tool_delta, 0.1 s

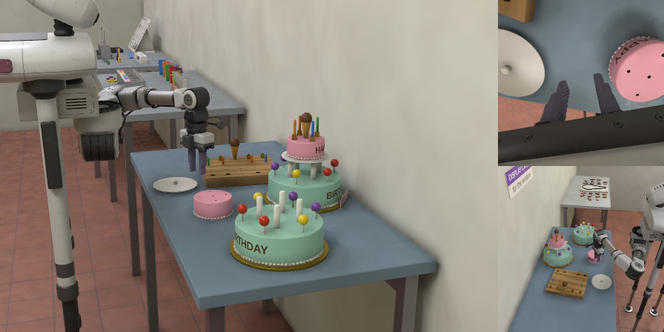R -161 605 1860, -1 100 -2, 70 -1 -72, 36. Base. Camera 709, 0 30 95, 100 0 0

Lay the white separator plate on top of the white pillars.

R511446513501501502500 B500500500
